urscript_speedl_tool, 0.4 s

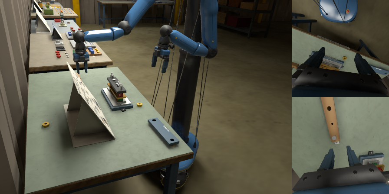R -394 573 1498, 1 100 1, 91 -1 42, 41. L 104 490 1406, -12 99 -3, 56 5 -82, 94. Base. Camera 691, 2 44 90, 100 -5 0

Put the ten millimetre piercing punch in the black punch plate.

speedl(in_tool([0.072, -0.036, 0.031, 0.01, -0.02, 0.00]), a=5) # right
rq_move(145) # right
speedl(in_tool([0.000, 0.000, 0.000, 0.00, 0.00, 0.00]), a=5) # left
rq_move(0) # left
set_base([0.000, 0.000, 0.000])
